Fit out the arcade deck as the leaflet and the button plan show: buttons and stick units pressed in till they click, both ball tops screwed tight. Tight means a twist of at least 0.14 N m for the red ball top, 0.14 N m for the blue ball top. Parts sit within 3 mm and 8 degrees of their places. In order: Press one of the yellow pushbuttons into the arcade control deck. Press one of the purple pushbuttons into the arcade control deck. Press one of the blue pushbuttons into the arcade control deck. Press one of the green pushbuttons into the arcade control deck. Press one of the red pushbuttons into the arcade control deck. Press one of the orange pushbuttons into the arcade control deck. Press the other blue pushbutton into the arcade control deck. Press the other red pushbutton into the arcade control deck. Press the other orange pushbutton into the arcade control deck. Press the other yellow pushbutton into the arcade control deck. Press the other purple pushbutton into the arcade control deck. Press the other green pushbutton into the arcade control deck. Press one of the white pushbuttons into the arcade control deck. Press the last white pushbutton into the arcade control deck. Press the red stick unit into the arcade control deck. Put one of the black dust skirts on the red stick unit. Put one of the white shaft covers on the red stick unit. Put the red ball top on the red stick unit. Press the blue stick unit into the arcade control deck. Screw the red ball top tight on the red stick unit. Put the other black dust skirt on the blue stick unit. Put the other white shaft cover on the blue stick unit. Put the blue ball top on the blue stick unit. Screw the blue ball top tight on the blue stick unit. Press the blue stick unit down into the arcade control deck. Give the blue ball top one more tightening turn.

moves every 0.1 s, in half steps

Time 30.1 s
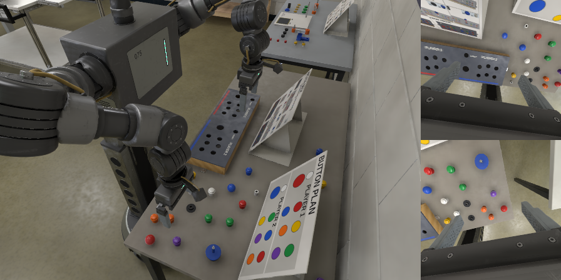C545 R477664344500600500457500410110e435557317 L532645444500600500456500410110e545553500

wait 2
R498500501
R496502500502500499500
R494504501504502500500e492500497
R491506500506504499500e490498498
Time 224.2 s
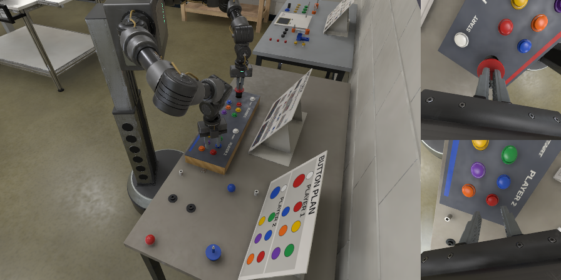C545 R500702441500600500597500523038e475602395 L536702549500600500400500493008e520604601

hold
hold
L498508501
L498516501
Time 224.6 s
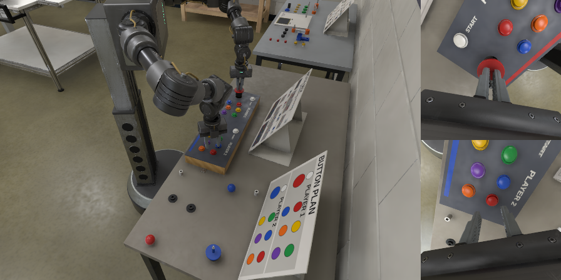C545 R500702441500600500597500523038e475602395 L535703549500600500400500493008e520605600

L500520500
L500518500
L500514500
L498510501
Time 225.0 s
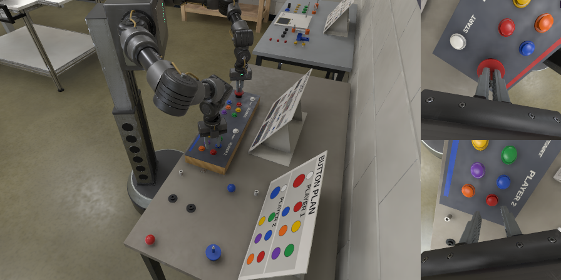C545 R500702441500600500597500523038e475602395 L536707549500600500400500493008e519607600

L500506500
hold
L500500500
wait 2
L498506501
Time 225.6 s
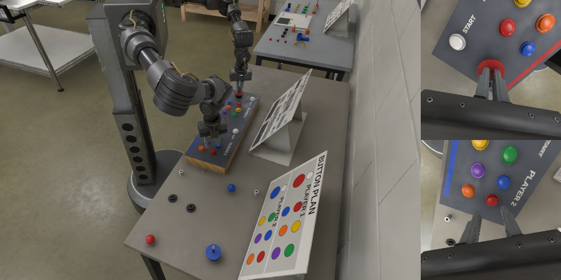C545 R500702441500600500597500523038e475602395 L536707549500600500400500493008e519608600

L498516501
L498522501
L500522500
L500520500
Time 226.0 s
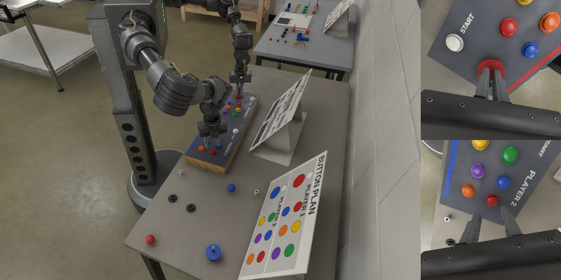C545 R500702441500600500597500523038e475602395 L535711549500600500400500493008e519611599

L500520500
L500516500
L500512500
hold
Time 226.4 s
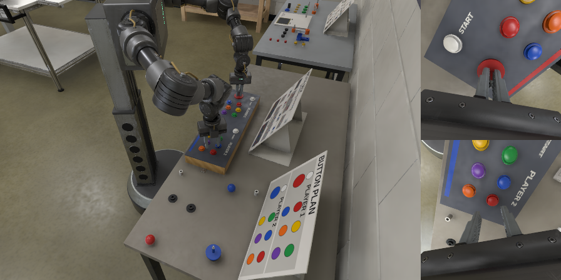C545 R499702441500600500597500523038e475602395 L536713549500600500400500493008e519612598

hold
L498504501
L498496501
hold
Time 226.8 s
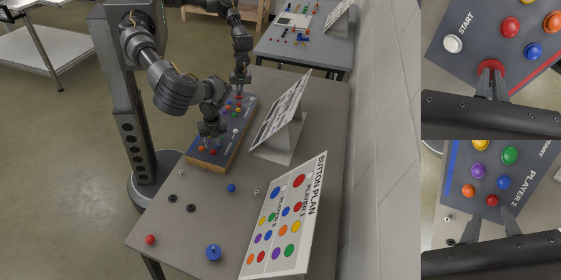C545 R500702441500600500597500523038e475602395 L536713549500600500400500493008e519612599

hold
hold
R505482491 L500496500500500500522
R514468478
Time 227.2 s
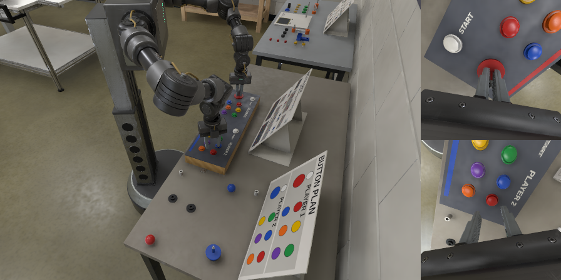C545 R500701441500600500597500523038e475601395 L536713549500600500400500493008e519612599

R533464450
R550472425
R563482406
R569490399 L500496500500498500500
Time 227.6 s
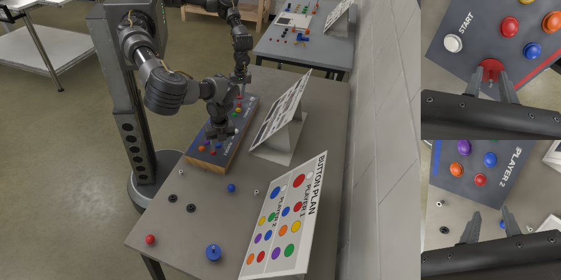C545 R508695428500600500597500523038e469599392 L535712549500600500400500493030e519612599

R565498395e492492497 L500480500500490500500
R557504391e500492500 L499458503500482500522
R531512388 L496438506500478500500
R503520389 L489430514500476500500
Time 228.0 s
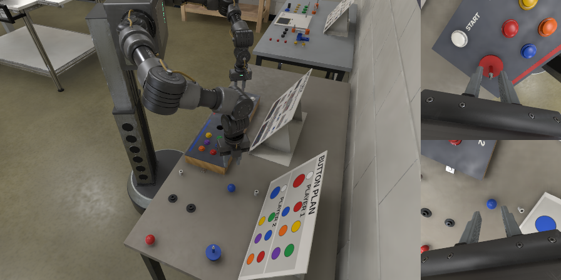C545 R519696408500600500597500523038e468598391 L535705550500600500401500484031e519608601

R462526399 L474444540500476500500
R429530415 L456468568500476500500e502480582
R402532438 L441490594500476500500e497494602
R392530454 L433502604500476500500e490502610
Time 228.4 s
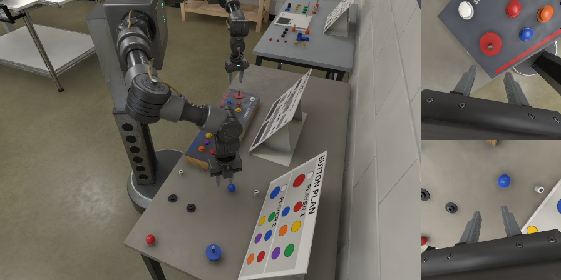C545 R508702391500600500597500523038e455602387 L529698560501600500405501468052e520603615

R387532463 L431510610500474500500e483508610
R391538466500500500500 L432514607501474502500
R398548469 L436518601501476502500
R412552474 L440518590499476503500
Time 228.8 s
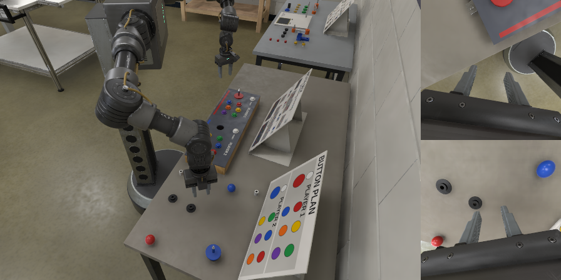C545 R487709384500600500597500523038e438603384 L516700581501600500412501453052e516605635

R439548481 L453514571501480502500
R465540489 L466510552501484502500
R488524497 L484506527
hold
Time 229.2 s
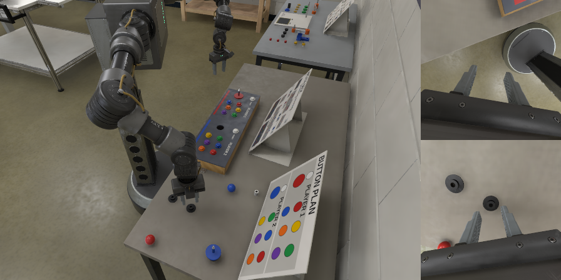C545 R478717382500600500597500523038e435604384 L508702592500600500417500444052e512608646

L500500500500500500500
hold
hold
R499516503
